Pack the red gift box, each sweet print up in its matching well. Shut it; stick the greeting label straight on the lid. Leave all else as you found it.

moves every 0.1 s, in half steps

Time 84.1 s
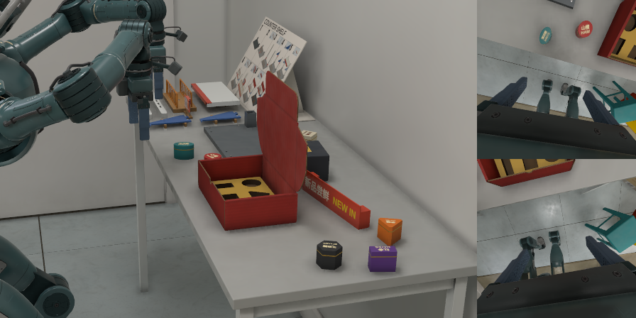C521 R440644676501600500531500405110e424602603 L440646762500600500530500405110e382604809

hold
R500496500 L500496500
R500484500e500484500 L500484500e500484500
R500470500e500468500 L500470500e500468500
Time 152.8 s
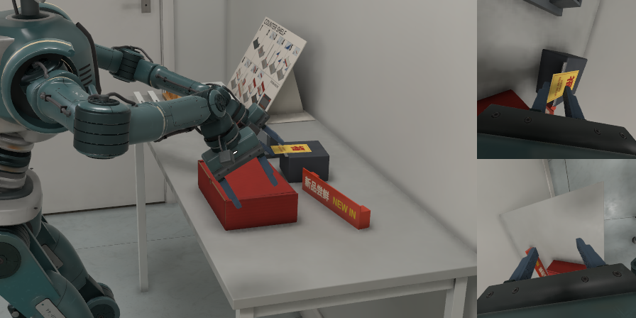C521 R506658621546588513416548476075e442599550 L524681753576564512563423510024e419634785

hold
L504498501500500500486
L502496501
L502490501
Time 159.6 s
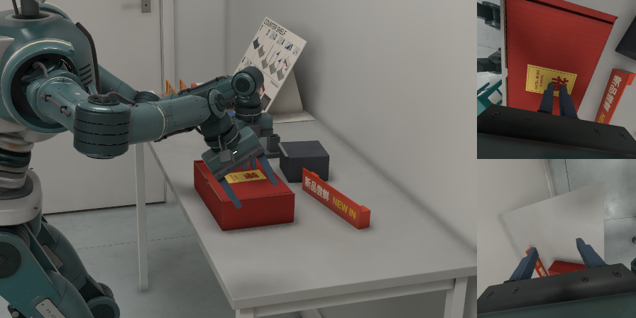C521 R506658621546588513416548476075e442599550 L503677706501600500596499528012e438650731

L502500501
hold
hold
L509508505
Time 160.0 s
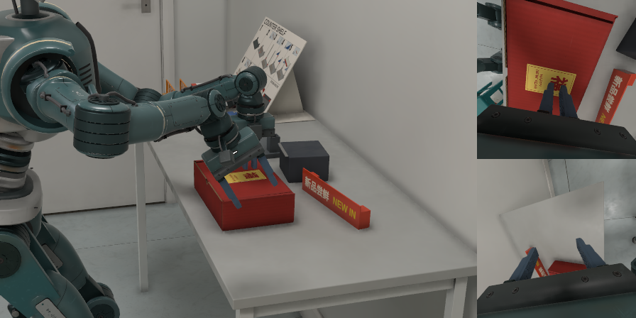C521 R506658621546588513416548476075e442599550 L503677706500600500596500528012e438649732

L517516507500498500500
L519516506501496498500
L517516505
L511522504
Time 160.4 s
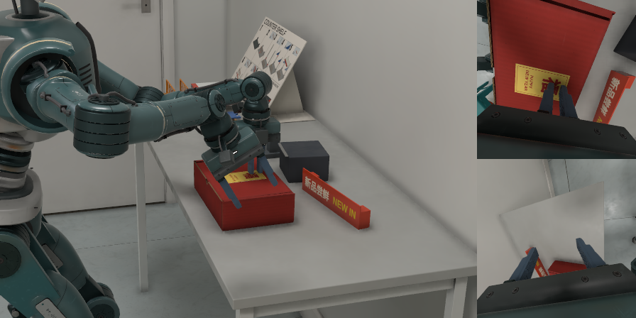C521 R506658621546588513416548476075e442599550 L507680707500600500596500529012e439647731

L504526501
L500518500
L500514500
L498504499
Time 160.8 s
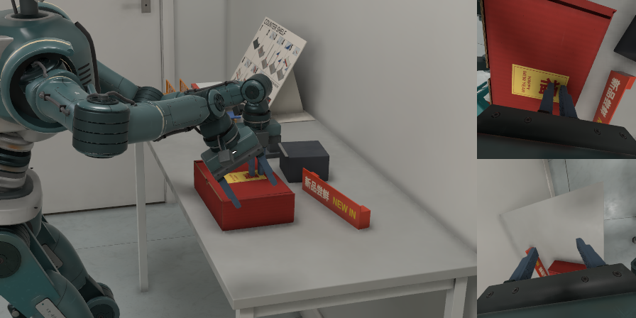C521 R506658621547587513416548476075e442599550 L508682707501600500596499529012e439647731

L494492498
L469490492
L448496486
L459512489
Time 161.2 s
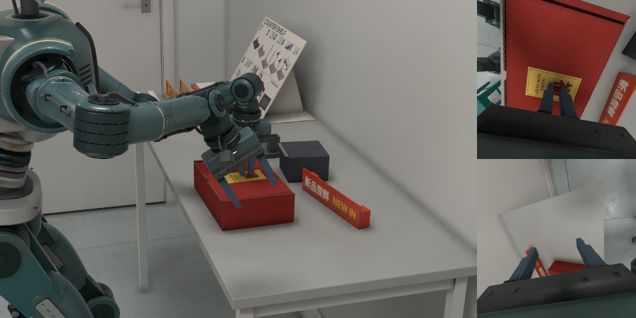C521 R506658621546588513416548476075e442599550 L502680705501600500596499529012e436652732

L487522496
L498518499
L500512500
L500502500
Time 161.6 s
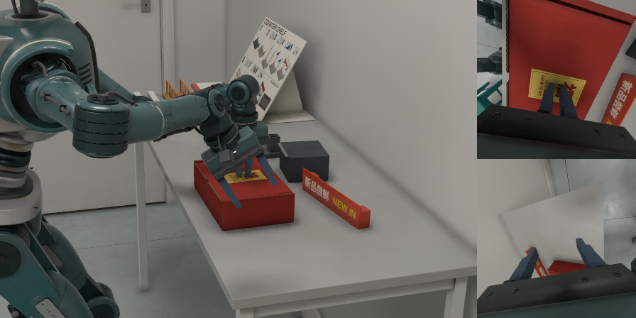C521 R506658621547588513416548476075e442599550 L500682705501600500596499529012e434654732

L496492499e504496508
L471488491e499500535
L449494484e493504555
L459512489e489506541
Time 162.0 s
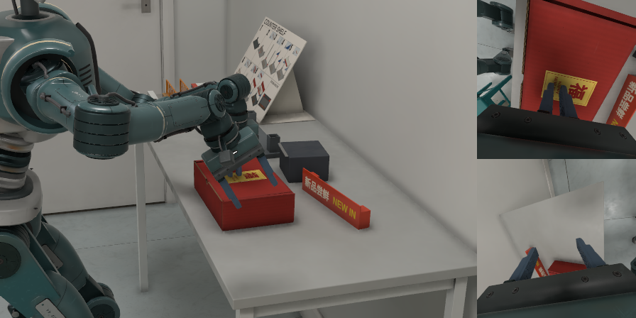C521 R506658621546588513416548476075e442599550 L494680703501600501596499529012e434654738

L485522495
L498518499
L501512498
L500502500
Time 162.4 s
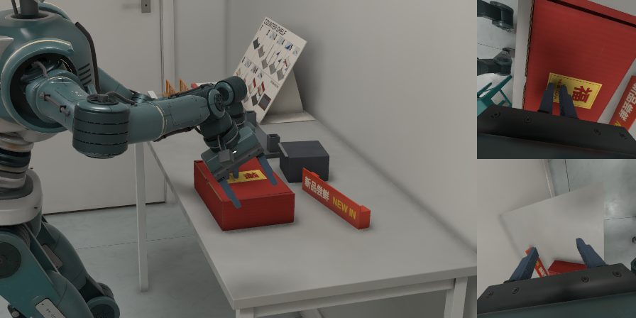C521 R506658621547588513416548476075e442599550 L492682703501600501596499529012e433654740

L501492498
L501488498
hold
hold
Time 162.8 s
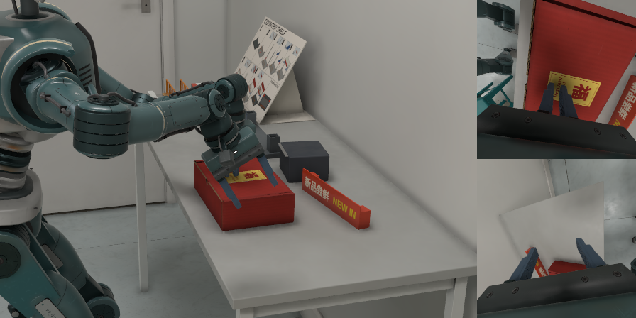C521 R506658621546588513416548476075e442599550 L492680702501600500596499529012e433654740

hold
L500480500500500500540e514482517
L497458503500498500540e524460537
L486436517500498500540e528440565
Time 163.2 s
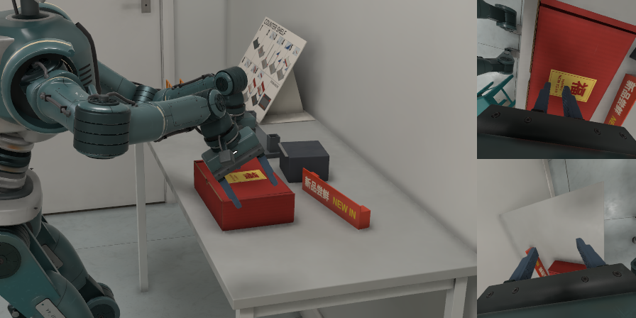C521 R506658621546588513416548476075e442599550 L492674703501600501595499530028e436650744

L470424528499500502536e522430584
L454424540e509432591
L443432547e494438591
L452450539e488454570
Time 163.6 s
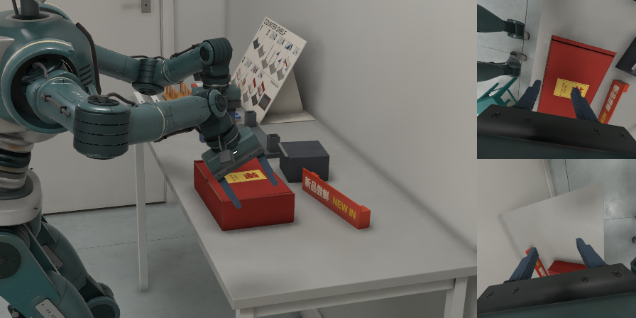C521 R506658621546588513416548476075e442599550 L482659711501600501595499530060e438636762

L466464529e490466545
L483482514e493486521
Le498494508
hold
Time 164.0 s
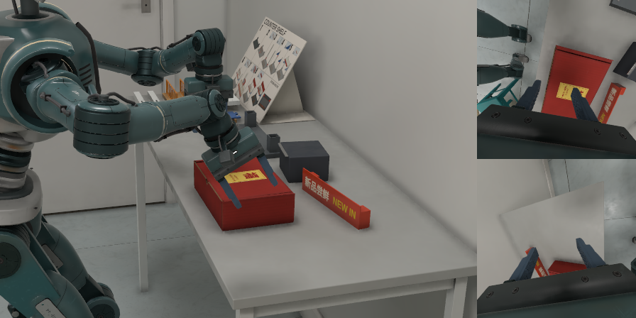C521 R506658621546588513416548476075e442599550 L478655714500600500596500530060e436631768

hold
hold
hold
hold
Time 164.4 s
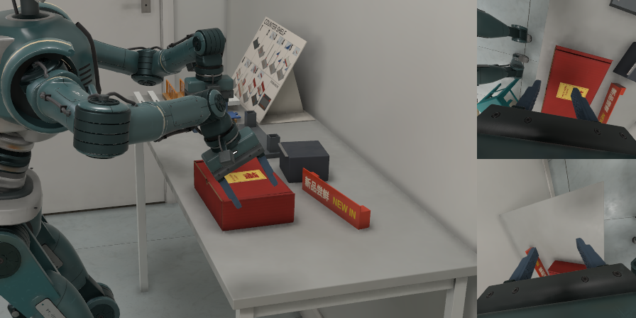C521 R506658621546588513416548476075e442599550 L478655714500600500596500530060e436631768

hold
hold
hold
hold
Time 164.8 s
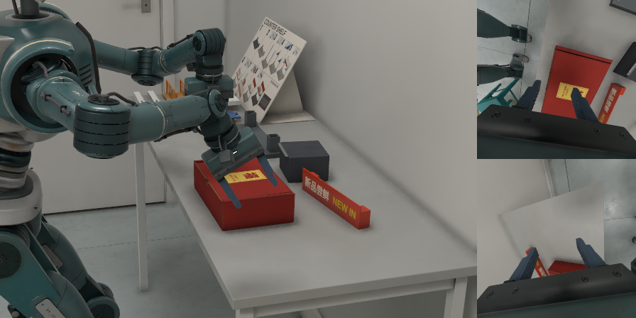C521 R506658621546588513416548476075e442599550 L478655714500600500596500530060e436631768

done
